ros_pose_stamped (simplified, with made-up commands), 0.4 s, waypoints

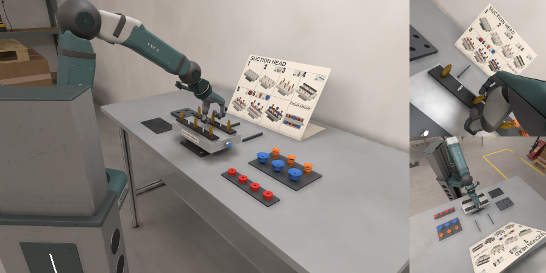R 382 -373 88, 0 0 -100, 63 -78 0, 23, tips 17 20 107, 16 74 107, 6 43 74. Base. Camera -639 -385 511, 90 4 -43, 4 -100 -1
pose: {position: {x: 0.3817, y: -0.3730, z: 0.0881}, orientation: {x: 0.943, y: 0.332, z: 0.002, w: 0.001}}
gripper: {position: 0.0231}
thumb: {thumb_x: 0.0168, thumb_y: 0.0202, thumb_z: 0.1068}
index: {index_x: 0.0165, index_y: 0.0736, index_z: 0.1073}
middle: {middle_x: 0.0062, middle_y: 0.0431, middle_z: 0.0740}
base: {forward: 0.0000, left: 0.0000, turn_left: 0.000}

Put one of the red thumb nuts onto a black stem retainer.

pose: {position: {x: 0.3809, y: -0.3728, z: 0.1506}, orientation: {x: 0.943, y: 0.332, z: 0.002, w: 0.001}}
gripper: {position: 0.0234}
thumb: {thumb_x: 0.0165, thumb_y: 0.0195, thumb_z: 0.1065}
index: {index_x: 0.0164, index_y: 0.0735, index_z: 0.1072}
middle: {middle_x: 0.0062, middle_y: 0.0432, middle_z: 0.0737}
base: {forward: 0.0002, left: -0.0001, turn_left: 0.000}
